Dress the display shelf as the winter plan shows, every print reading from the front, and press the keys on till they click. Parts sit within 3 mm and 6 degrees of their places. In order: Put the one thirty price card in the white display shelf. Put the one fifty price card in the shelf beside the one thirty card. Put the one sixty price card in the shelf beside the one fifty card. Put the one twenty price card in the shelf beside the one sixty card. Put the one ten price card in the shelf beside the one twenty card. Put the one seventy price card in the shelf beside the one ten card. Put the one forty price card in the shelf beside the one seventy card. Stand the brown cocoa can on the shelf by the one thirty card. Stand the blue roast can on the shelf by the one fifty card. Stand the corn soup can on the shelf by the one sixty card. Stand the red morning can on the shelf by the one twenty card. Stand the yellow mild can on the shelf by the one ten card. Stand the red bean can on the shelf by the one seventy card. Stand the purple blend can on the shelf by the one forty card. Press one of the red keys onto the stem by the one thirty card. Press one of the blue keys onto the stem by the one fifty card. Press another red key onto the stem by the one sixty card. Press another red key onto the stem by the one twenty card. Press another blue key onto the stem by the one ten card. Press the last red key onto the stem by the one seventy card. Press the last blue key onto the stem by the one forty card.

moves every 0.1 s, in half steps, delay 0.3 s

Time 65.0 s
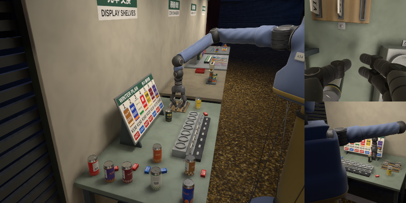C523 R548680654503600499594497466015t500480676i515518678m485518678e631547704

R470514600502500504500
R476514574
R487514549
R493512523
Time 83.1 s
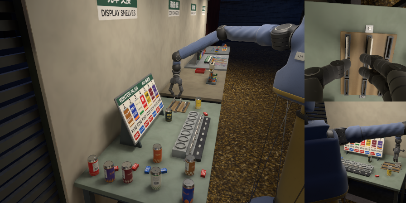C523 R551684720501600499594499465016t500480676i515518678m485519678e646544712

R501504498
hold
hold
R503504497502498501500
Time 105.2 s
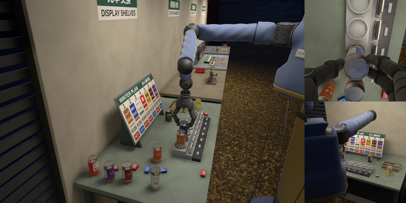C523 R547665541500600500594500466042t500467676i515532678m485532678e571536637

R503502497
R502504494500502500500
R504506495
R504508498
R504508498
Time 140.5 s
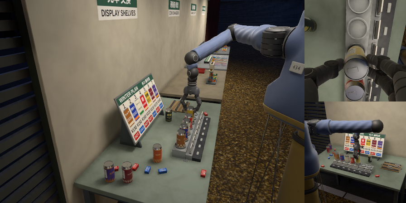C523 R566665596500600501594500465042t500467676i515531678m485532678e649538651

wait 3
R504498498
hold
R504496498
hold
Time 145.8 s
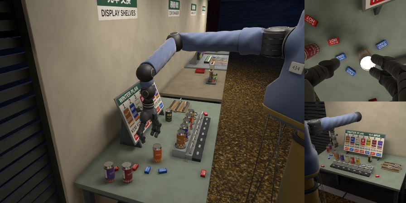C523 R489664496501600500562499578063t500457676i515542678m485542678e531547585

R438518416499478502500
R449518433499484502500
R465512452499490504500
R485514474
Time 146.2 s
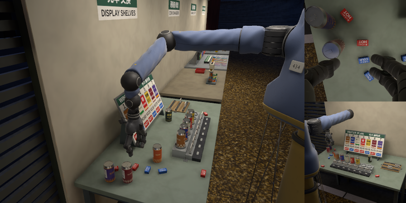C523 R473668474501600500543499590063t500457676i515542678m485542678e519543561

R497512492499498502500
R501506498
hold
hold
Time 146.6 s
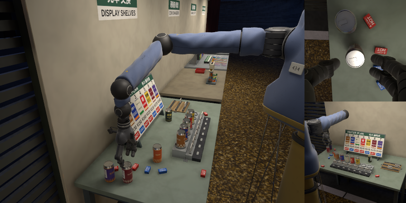C523 R466672465500600500537500593063t500457676i515542678m485542678e516545553

hold
hold
hold
R504496501
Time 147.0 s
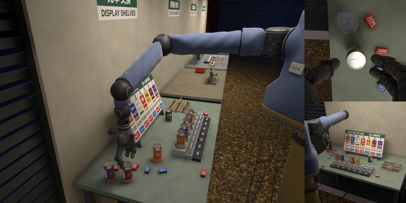C523 R466673465500600500536500593063t500457676i515542678m485542678e516546552

hold
hold
hold
R503510497
R503524497
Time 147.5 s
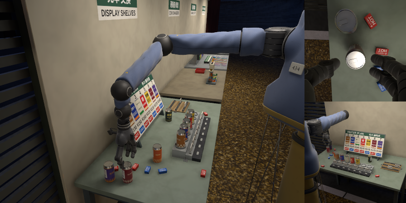C523 R466673465500600499536501593063t500457676i515542678m485542678e516546553

R503534497t500503500i500498500m500497500
R501534498i500497500
R503528500t500502500i500498500m500498500
R504520498t500505499i500496499m500496499
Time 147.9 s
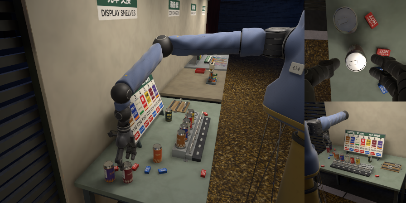C523 R466678465500600500536500593063t500457676i515542678m485542678e516549551

R504508498t500507500i500493500m500493500
R503502500t500501500i500499500m500499500
Rt500504500i500497500m500497500
Rt500504500i500496500m500496500
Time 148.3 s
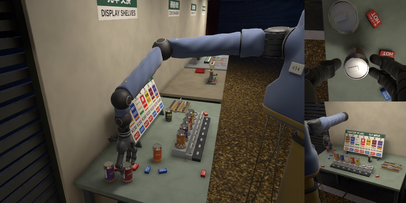C523 R466683465500600500536500593053t500462676i515537677m485537678e516552550

hold
Rt500504500i500496500m500496500
Rt500500501i500501500m500500501
R504496498t500504499i500498499m500497499
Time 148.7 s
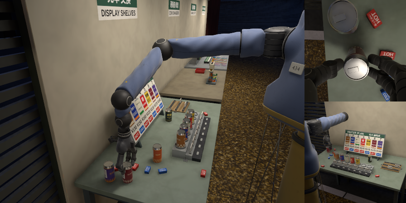C523 R466684465500600500536501593045t500466676i515533678m485534678e516552551

R504492498t500508498i500495499m500494499
R503480503502502501500t500510497i500493499m500492498
R505468512
R519462545500508500500t500509498i500493499m500492498
R535462582500514500500
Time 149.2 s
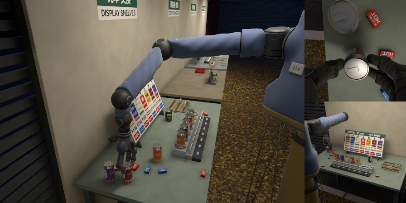C523 R466682466500600500537500593042t500468676i515532677m485533678e516551551

R543466610500518500500
R545470620498522499500
R547474621498526499500e555490608
R548478622501528498500e562488606
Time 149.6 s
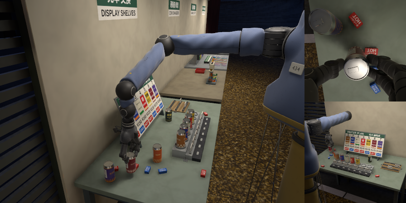C523 R472675482499600500545500589042t500468676i515532678m485533678e523547569

R548480620501530498500e568492602
R551482619501532498500e575494600
R552482621501534498500e582494598
R554482619501534498500e585496591
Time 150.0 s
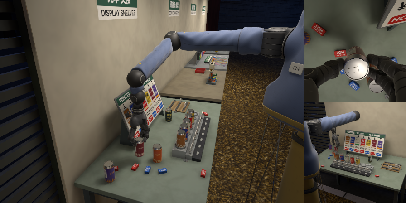C523 R482670510499600500563501577042t500468676i515532678m485533678e537544594

R556484619501536498500
R556484619501536498500
R560488617501536498500
R560484614500538500500
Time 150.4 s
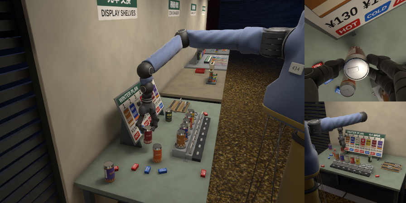C523 R493666537499600500582501557042t500468676i515532678m485533678e557543616

R563486614500538500500
R569486614500538500500
R574486610501536498500e614500555
R577488607501536498500e619502549
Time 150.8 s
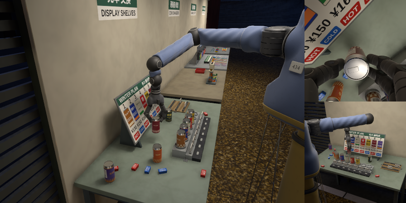C523 R507664563499600500595501531042t500468676i515532678m485533678e581542633

R581488603500534500500e621504543
R586488600500534500500e625500538
R594490593501532498500e626502531
R601492586501530498500e627504524
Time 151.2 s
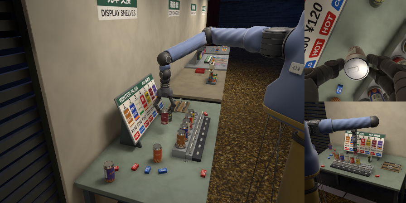C523 R523662588499600500600501504042t500468676i515532678m485533678e609542645

R608492574500528500500e632498518
R614494563500526500500e628496510
R617498545501524498500e621496503
R611502527501520498500e612492498
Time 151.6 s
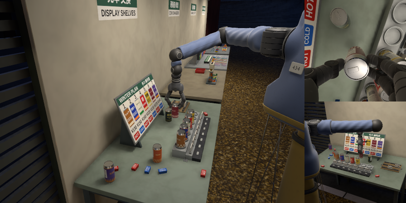C523 R545660608499600500598501480042t500468676i515532678m485533678e639542651

R589508513500514500500
R561512502498508499500e541460495
R534516497500504497500e508466499
R511514496
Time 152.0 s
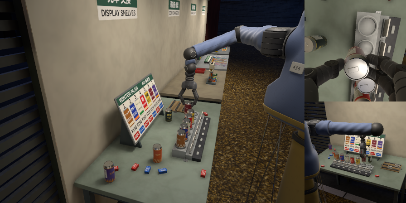C523 R569661615499600501594501465042t500468676i515532678m485533678e664541651

hold
hold
R501498498
hold
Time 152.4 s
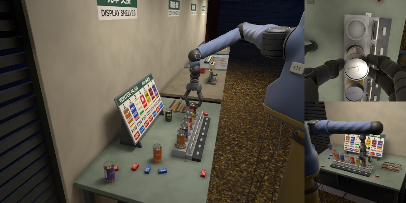C523 R573664615500600501593500464042t500468676i515532678m485533678e666536650

hold
R500496497
R498496496
R497496495
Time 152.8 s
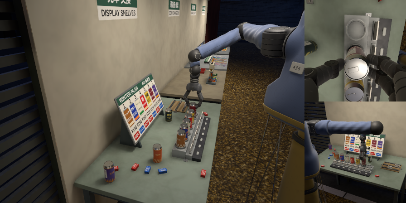C523 R573664615500600500593500464042t500468676i515532678m485533678e666536650

R497498495
hold
hold
hold
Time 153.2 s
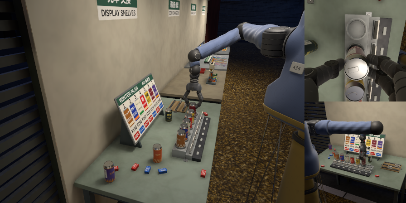C523 R573664615500600500593500464042t500468676i515532678m485533678e665536651

R501500498500502500500
R501504498
R498506499
R498508499
R501508498
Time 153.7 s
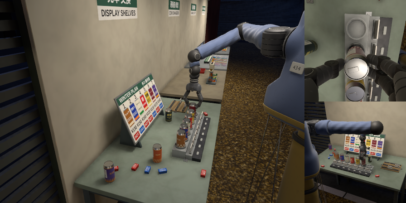C523 R573665615500600500593500463042t500468676i515532678m485533678e665536651

R503508497
R503508497
R501508498
R500508497t500507498i500494499m500494499
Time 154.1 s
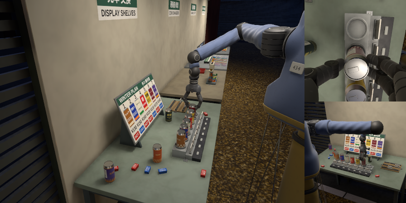C523 R573667615500600500593500463042t500468676i515532678m485533678e663536651

R500504497t500503500i500498500m500498500
Rt500499500i500501500m500501500
Rt500498500i500502500m500502500
Rt500497500i500503500m500503500
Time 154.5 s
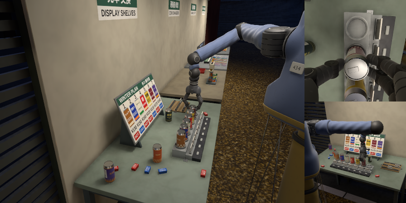C523 R573669615500600500593500463042t500468676i515532678m485533678e662536651

Rt500496500i500504500m500504500
Rt500495500i500505500m500505500
Ri500503500m500503500
Rt500497500m500501500
hold
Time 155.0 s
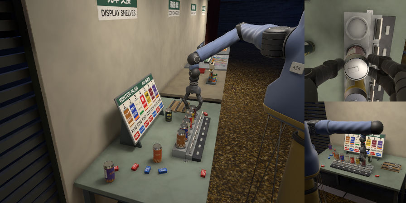C523 R573669615500600500593500463050t500464677i515536678m485537678e662536651

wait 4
R501498498
hold
hold
R503478497e511506499
R501458496t500496500i500505500m500504500
R487444481500496500500
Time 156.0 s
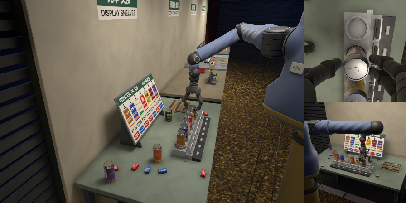C523 R573669615500600500593500463056t500460677i515538678m485539678e663536651

R468440460500492500500i500504500
R442454432500486500500e425508505
R422474413500480500500e390518503
R411488404501476498500e365514501
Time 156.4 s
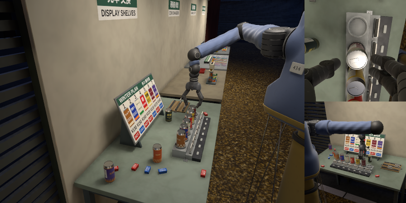C523 R570658611500600500594500466063t500457676i515542678m485542678e662535651

R413494402501474498500e359514493
R414498400500472500500e361512484
R418500402500468500500e366512475
R420500400500466500500
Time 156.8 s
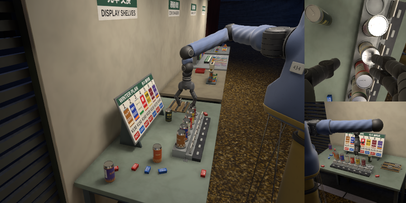C523 R551655591500600501598500483063t500457676i515542678m485542678e634539650

R418500402499466502500
R419502404499466502500
R420504403499464502500
R420506403502464501500
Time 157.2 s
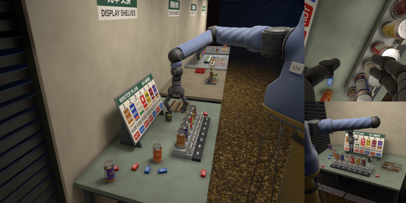C523 R532656569500600500600500508063t500457676i515542678m485542678e603541643

R419506404502464501500e386508437
R419506404499462502500e392502432
R420506406499462502500e401504429
R421506404500462503500
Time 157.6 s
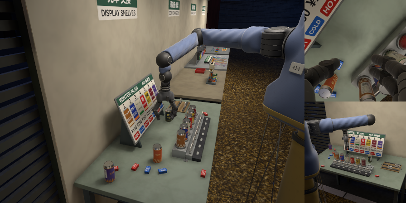C523 R513658547500600501593499536063t500457676i515542678m485542678e575543629

R420506403500462503500
R420506403499464502500
R420508403499464502500
R421510404500464503500
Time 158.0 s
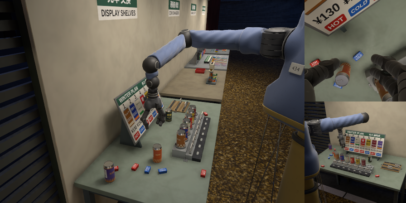C523 R495661526500600500579500562063t500457676i515542678m485542678e552545611

R421510404500466503500e424498398
R420508406499468502500e428478394
R419508404500470503500e431482386
R419510404500472503500
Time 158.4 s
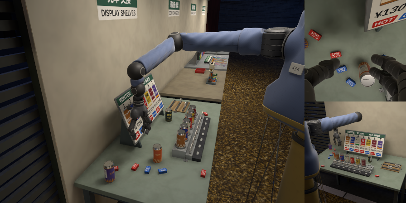C523 R476664505500600500559500581063t500457676i515542678m485542678e534546589

R420512406500474503500
R425514412500478503500
R431514418500482503500
R445514435499486502500
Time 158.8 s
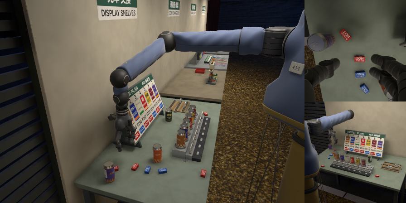C523 R457667484501600500539500592063t500457676i515542678m485542678e520544563

R462514452499490502500
R480514475
R493510489500498503500
R500504497
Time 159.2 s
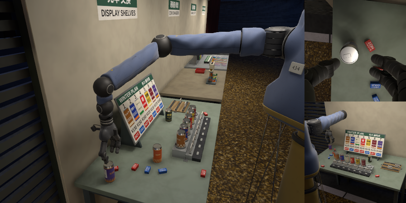C523 R444671468501600500528500596063t500456676i515542678m485542678e514547543

hold
R503498500
hold
hold
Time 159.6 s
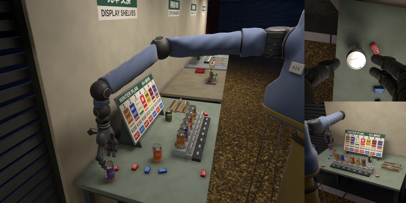C523 R442673467500600500527500596063t500456676i515542678m485542678e513548541

hold
R506496500
R507496501
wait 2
R503496500
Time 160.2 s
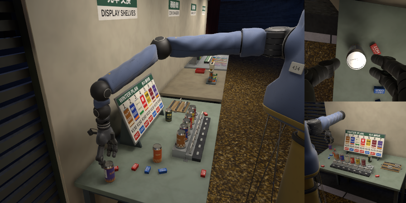C523 R443673467500600500527500596063t500456676i515542678m485542678e513548541

hold
R503504500
R503516497
R503528497t500502500i500499500m500499500
R501534498t500505500i500496500m500496500
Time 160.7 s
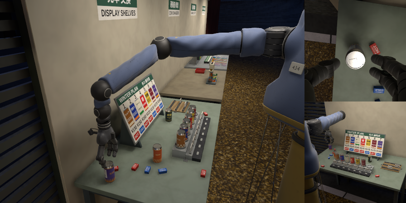C523 R443674467500600500527500596063t500456676i515542678m485542678e513548541

R501532498t500501500i500499500m500499500
R503522497t500504500i500497500m500497500
R504514498t500503500i500497500m500497500
R504506498t500505500i500489500m500489500
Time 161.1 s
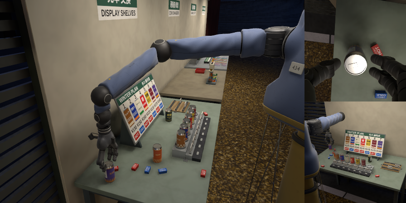C523 R442681467500600500527500596058t500459677i515540678m485540678e513553539

Rt500505500i500495500m500495500
Rt500505500i500495500m500495500
Rt500505500i500496500m500496500
Rt500502500i500498500m500498500
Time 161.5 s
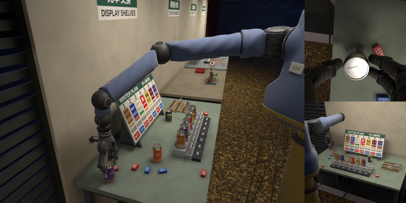C523 R443684467500600500527500596047t500464677i515533678m485533678e513554538

Rt500505499i500496499m500495499
Rt500509497i500493498m500493498
R503494500
R504486501t500510497i500492498m500492498
R507474504
R527464521500504500500
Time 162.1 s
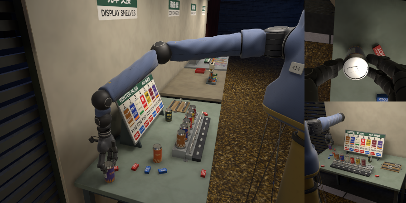C523 R443684467500600500527500596042t500467676i515532678m485531678e513554539

R558462546500510500500m500492498
R578464575500516500500
R587468590500518500500
R589472596498522499500
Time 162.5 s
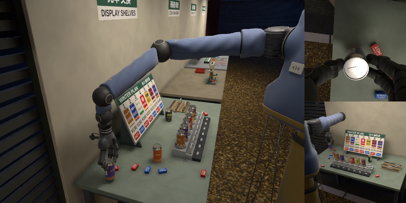C523 R446678470499600500530500595042t500467676i515531678m485531678e515550549

R586476600500524497500
R582480604500526497500e557490609
R578480603500526497500e564488607
R577482607501528498500e571490605
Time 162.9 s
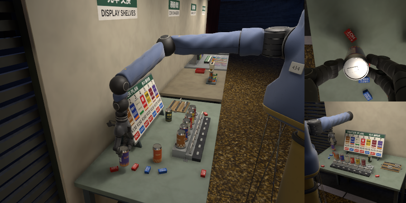C523 R465672490498600500544501590042t500467676i515531678m485531678e526548577

R574480610501530498500
R572482613500532497500
R569484614500532497500
R566484614501532498500
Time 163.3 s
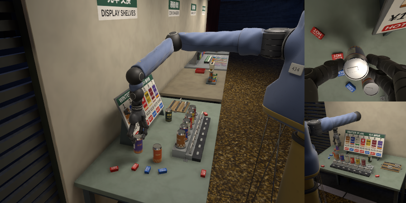C523 R481668514498600500562501579042t500467676i515531678m485531678e542545601

R564484613501534498500e594492580
R566484614500534497500
R566486614501534498500
R566488614501534498500
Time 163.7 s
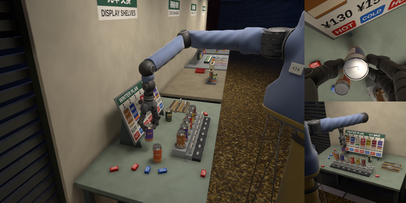C523 R496665540499600500579501561042t500467676i515531678m485531678e564544621

R564484613500534500500
R564484613500534500500e614496555
R567486612500532500500e617500547
R568486611501532498500e617500539
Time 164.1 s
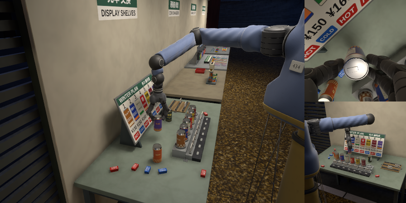C523 R510662566500600500593500538042t500467676i515531678m485531678e588541637

R570486609501532498500e613496533
R574490608501532498500e617494529
R578490606500530500500e615494525
R583490603500528500500e618494519
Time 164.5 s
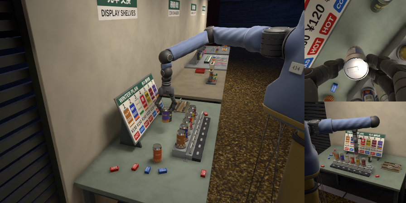C523 R525659591500600500599500513042t500467676i515531678m485531678e615541647

R589492596501526498500e612496511
R596496587501526498500e615494504
R604498575500524500500e619492502
R611500561500522500500e619494493
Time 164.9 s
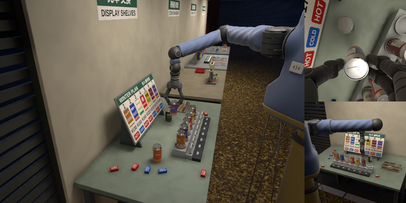C523 R542658615500600500600500490042t500467676i515531678m485531678e642540651

R613506541501518498500e611494492
R598512523501514498500e583480489
R572518508501510498500e546460492
R544522501501506498500e517470496
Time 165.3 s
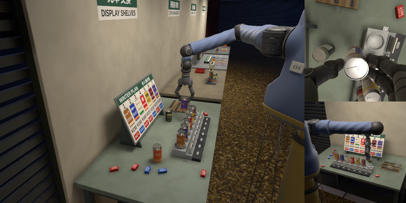C523 R566658631500600500596500473042t500467676i515531678m485531678e669538650

R518520497e503492500
R504512498500502500500
hold
hold
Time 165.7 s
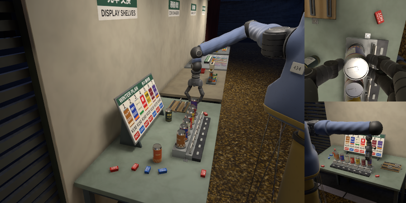C523 R580663633500600501594500466042t500467676i515531678m485531678e677532649

hold
R501496496
hold
hold
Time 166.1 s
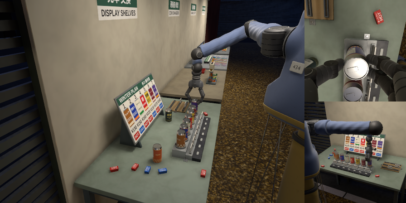C523 R580664633500600501594500466042t500467676i515531678m485531678e677532649

R497498495
hold
R498498496
hold
